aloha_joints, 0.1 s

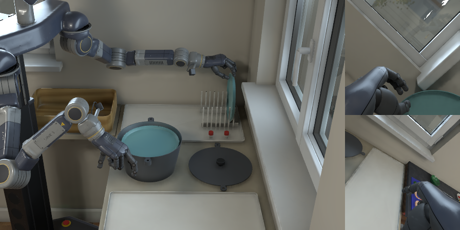R joints 45 49 -54 110 37 -95 20, 503 -196 257, 0 0 -100, 98 17 0, 96, tips 15 -13 123, 24 106 124, 6 106 125, -10 40 66, -21 39 60. L joints 80 57 -70 69 23 -18 21, 597 626 250, 56 37 -74, -72 -24 -65, 18, tips 15 -31 124, 24 -63 125, 6 -64 125, -10 -40 66, -22 -40 59. Torso joints 649. Base. Camera 1192 -1251 1206, -36 78 -51, 90 43 1
[1.397, 0.990, -1.226, 1.208, 0.409, -0.307, 0.372, 0.18, 0.015, -0.031, 0.124, 0.024, -0.063, 0.125, 0.006, -0.064, 0.125, -0.010, -0.040, 0.066, -0.022, -0.040, 0.059, 0.792, 0.850, -0.941, 1.917, 0.638, -1.666, 0.348, 1.00, 0.015, -0.013, 0.123, 0.024, 0.106, 0.124, 0.006, 0.106, 0.125, -0.010, 0.040, 0.066, -0.021, 0.039, 0.060, 0.649, 0.000, 0.000, 0.000]

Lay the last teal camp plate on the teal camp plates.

[1.365, 0.988, -1.219, 1.147, 0.404, -0.267, 0.370, 0.11, 0.015, -0.034, 0.124, 0.024, -0.058, 0.125, 0.006, -0.060, 0.125, -0.010, -0.040, 0.066, -0.021, -0.040, 0.059, 0.792, 0.849, -0.941, 1.918, 0.638, -1.666, 0.348, 1.00, 0.015, -0.013, 0.123, 0.024, 0.106, 0.125, 0.006, 0.106, 0.125, -0.010, 0.040, 0.066, -0.021, 0.039, 0.060, 0.649, 0.000, 0.000, 0.000]
